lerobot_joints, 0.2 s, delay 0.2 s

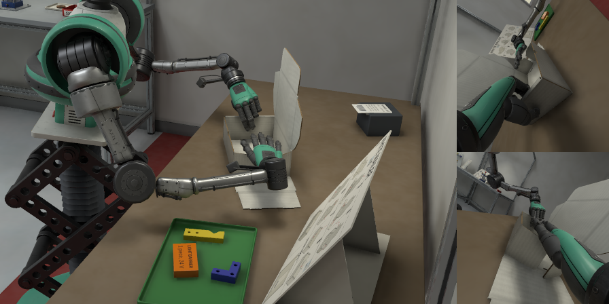R joints 26 23 -12 81 97 -87 -75, 459 -100 20, -11 57 -81, 7 82 57, 30, tips 56 104 74, 27 143 97, 5 153 102, -18 145 98, -40 124 83. L joints 15 45 -16 114 80 -60 -67, 461 142 45, 36 -19 -91, -8 97 -23, 7, tips 14 -34 124, 21 -55 122, 5 -57 122, -10 -42 65, -21 -39 60. Torso joints 240. Base. Camera 294 -1463 748, 6 90 -44, 100 -5 4
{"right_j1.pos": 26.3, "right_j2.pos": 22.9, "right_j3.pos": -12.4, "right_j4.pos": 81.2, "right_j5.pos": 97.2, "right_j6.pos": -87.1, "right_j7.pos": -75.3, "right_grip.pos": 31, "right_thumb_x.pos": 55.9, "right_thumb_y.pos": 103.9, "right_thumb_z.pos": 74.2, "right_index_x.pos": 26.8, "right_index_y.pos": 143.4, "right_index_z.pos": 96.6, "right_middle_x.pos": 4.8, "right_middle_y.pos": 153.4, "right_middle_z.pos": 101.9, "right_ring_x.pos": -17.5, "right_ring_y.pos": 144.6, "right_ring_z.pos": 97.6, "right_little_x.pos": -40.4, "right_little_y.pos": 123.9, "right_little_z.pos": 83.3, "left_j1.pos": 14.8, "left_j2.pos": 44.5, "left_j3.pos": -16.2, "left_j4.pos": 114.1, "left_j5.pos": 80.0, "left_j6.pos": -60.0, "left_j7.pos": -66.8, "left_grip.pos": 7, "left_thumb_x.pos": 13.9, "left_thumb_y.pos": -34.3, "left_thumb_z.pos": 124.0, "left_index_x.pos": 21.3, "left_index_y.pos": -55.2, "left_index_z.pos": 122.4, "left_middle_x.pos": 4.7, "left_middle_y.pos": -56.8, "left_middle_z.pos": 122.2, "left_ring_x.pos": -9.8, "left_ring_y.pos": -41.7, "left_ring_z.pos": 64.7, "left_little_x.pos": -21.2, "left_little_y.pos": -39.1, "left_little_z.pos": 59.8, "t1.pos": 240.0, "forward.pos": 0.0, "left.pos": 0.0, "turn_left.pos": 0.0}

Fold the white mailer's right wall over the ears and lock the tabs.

{"right_j1.pos": 28.4, "right_j2.pos": 30.8, "right_j3.pos": -10.0, "right_j4.pos": 89.4, "right_j5.pos": 93.7, "right_j6.pos": -88.2, "right_j7.pos": -70.7, "right_grip.pos": 31, "right_thumb_x.pos": 55.7, "right_thumb_y.pos": 103.7, "right_thumb_z.pos": 74.2, "right_index_x.pos": 26.8, "right_index_y.pos": 143.5, "right_index_z.pos": 96.5, "right_middle_x.pos": 4.7, "right_middle_y.pos": 153.0, "right_middle_z.pos": 102.3, "right_ring_x.pos": -17.4, "right_ring_y.pos": 144.3, "right_ring_z.pos": 97.9, "right_little_x.pos": -40.4, "right_little_y.pos": 123.9, "right_little_z.pos": 83.7, "left_j1.pos": 15.0, "left_j2.pos": 43.6, "left_j3.pos": -17.5, "left_j4.pos": 112.0, "left_j5.pos": 79.9, "left_j6.pos": -60.2, "left_j7.pos": -67.6, "left_grip.pos": 0, "left_thumb_x.pos": 16.1, "left_thumb_y.pos": -43.2, "left_thumb_z.pos": 121.7, "left_index_x.pos": 21.7, "left_index_y.pos": -54.2, "left_index_z.pos": 121.8, "left_middle_x.pos": 4.7, "left_middle_y.pos": -54.6, "left_middle_z.pos": 120.8, "left_ring_x.pos": -9.8, "left_ring_y.pos": -39.9, "left_ring_z.pos": 66.2, "left_little_x.pos": -20.6, "left_little_y.pos": -39.2, "left_little_z.pos": 59.1, "t1.pos": 239.4, "forward.pos": 0.0, "left.pos": -0.1, "turn_left.pos": 0.0}
